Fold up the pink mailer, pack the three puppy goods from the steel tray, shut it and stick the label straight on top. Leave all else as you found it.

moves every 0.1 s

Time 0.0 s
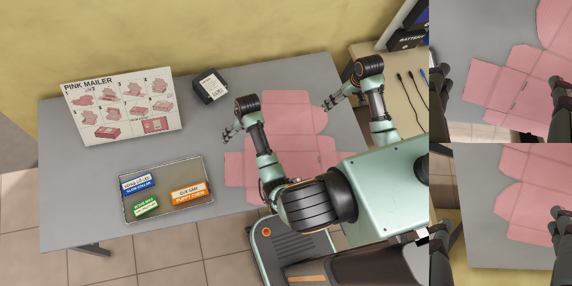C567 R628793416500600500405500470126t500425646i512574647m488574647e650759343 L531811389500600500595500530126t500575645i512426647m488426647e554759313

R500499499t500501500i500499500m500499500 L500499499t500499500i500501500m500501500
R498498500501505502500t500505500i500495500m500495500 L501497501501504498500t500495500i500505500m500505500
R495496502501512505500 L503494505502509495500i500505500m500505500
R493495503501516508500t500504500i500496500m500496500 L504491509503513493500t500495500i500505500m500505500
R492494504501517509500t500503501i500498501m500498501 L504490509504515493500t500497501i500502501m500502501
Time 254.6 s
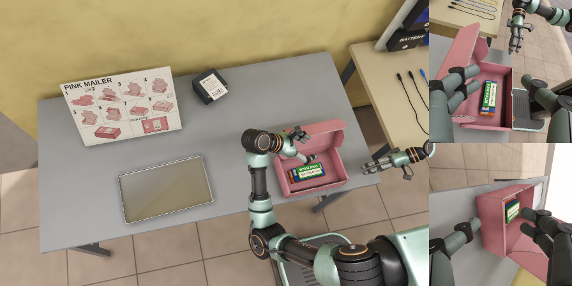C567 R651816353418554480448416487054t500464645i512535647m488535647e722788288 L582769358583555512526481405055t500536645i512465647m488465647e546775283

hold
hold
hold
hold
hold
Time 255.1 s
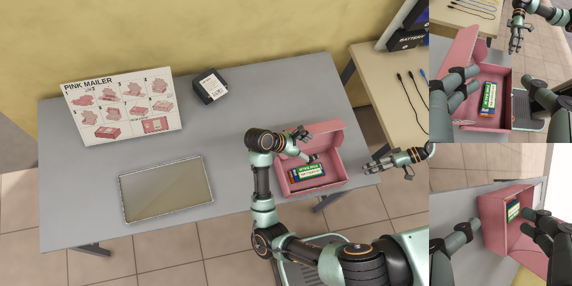C567 R652816353418553480449415487054t500464645i512535647m488535647e722788288 L584768358582555512526481405055t500536645i512465647m488465647e546775282

hold
hold
hold
hold
R487510503 L497503520494499496500
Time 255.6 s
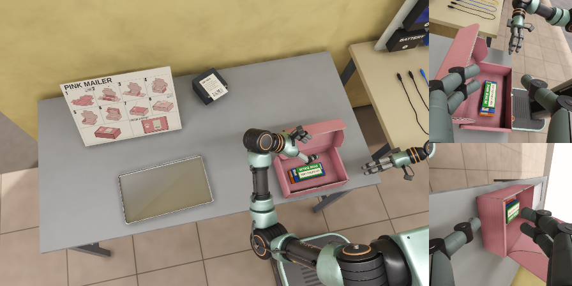C567 R652816353418553480448415487054t500464645i512535647m488535647e722788288 L584768358582555512526481405055t500536645i512465647m488465647e546775282

R473520506 L493507540489499491500
R470524508 L493510548486499489500
R477524507500501500500 L494511546486498489500
R487520503 L496511537487498490500
R494516499 L497511529487498491500
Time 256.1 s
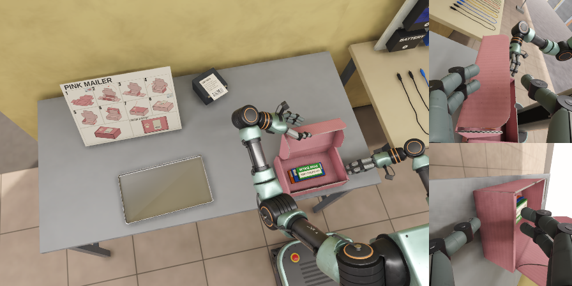C567 R640827356417553480449415488054t500464645i512535647m488535647e707791290 L580773380591541503522455413055t500537645i512465647m488465647e554767305

R498510498 L499514520489499493500
L500517512492499495500
L500521503496499497500
Ri500498500 L501525496
Rm500497500 L502528490
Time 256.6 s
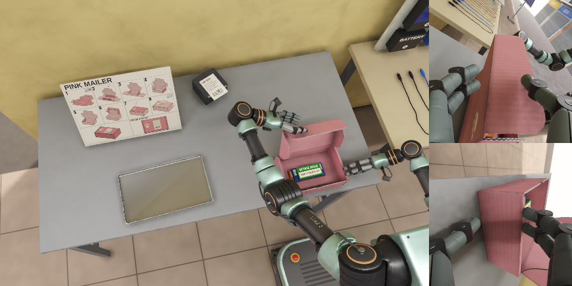C567 R640830356417553481449415488055t500464645i512536647m488536647e706791290 L580783385595532499518443420055t500537645i512465647m488465647e556760312

Ri500497500 L503528487
L502518490
Ri500496500 L501507495
Rm500496499 L502500491505501505500t500496500i500503500m500503500
L504498483511502510500t500492499i500505499m500505499
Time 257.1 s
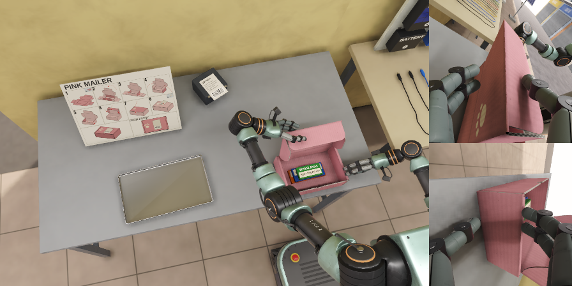C567 R640830356417553481449415488055t500464645i512536647m488536647e706791290 L581791381594534499519445419056t500538645i512465647m488465647e557766308

L506497477515503513500t500489498i500508499m500508499
Ri500495500m500496500 L507497475515504513500t500493499i500504499m500504499
Rm500496500 L506498476514504513500t500500501i500498501m500497501
R500501500 L505499477514504513500t500503501i500496501
Rm500496500 L506499476515504513500i500496501m500496501
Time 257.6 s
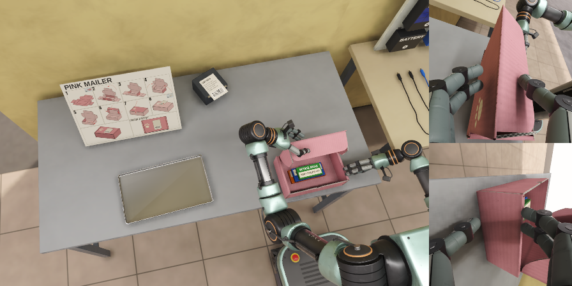C567 R640830356417552481449415488054t500464645i512535647m488535646e706791290 L584791369583555506524473407048t500534645i512468646m488468647e557777292

L507499476515503513500t500503500m500498500
Ri500495499m500495500 L507502475515502513500
L507506475514501513500t500503501i500498500m500499500
L507509475513501513500
L507511476513500514500t500504500i500496500m500498500
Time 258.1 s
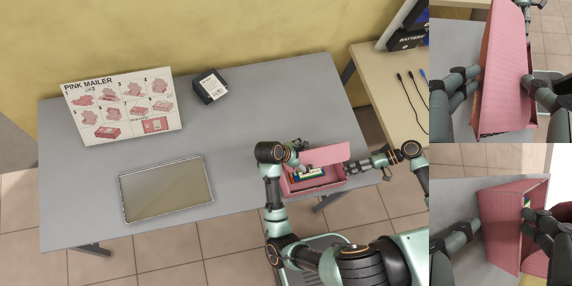C567 R639830356417552481449415488054t500464645i512535646m488535647e706791290 L587793357568570520524504403056t500538646i512466647m488464647e558784274

L507514479510500513500m500498500
L506517482505499512500t500505499i500496500m500497499
L505520485502498511500t500505499i500496500m500497499
Ri500495500 L505522486501498511500
L503515491501499508500t500503500
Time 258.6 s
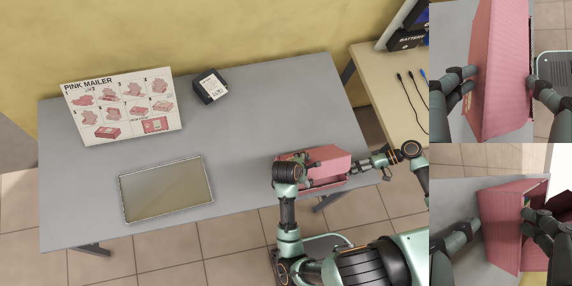C567 R639830356417552481449415488053t500464645i512535646m488535647e706791290 L589803348551581529523520405068t500544645i512461647m488457646e568788260

Lt500501500
L500501499t500497501i500502500m500502501
Lt500492500i500505500m500505501
L500501499
L501507499501500502500m500507500
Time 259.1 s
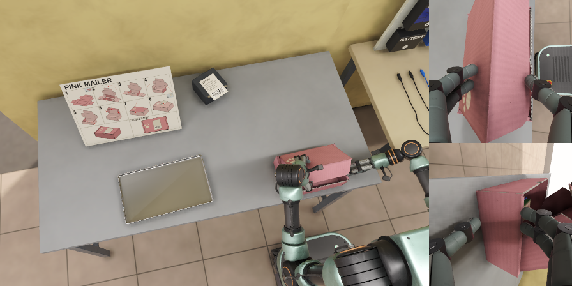C567 R639830356417552481449415488053t500464645i512535647m488535647e706791290 L590804347548582530522521405064t500541645i512463647m488457646e571789258

L501514499502499504500i500503500m500505500
L501517499504499504500t500499500i500500499m500501500
L501517499505499504500t500502500i500497500m500498500
Ri500495500 L501516498505499503500m500497500
R502500499 L501515498504500501500
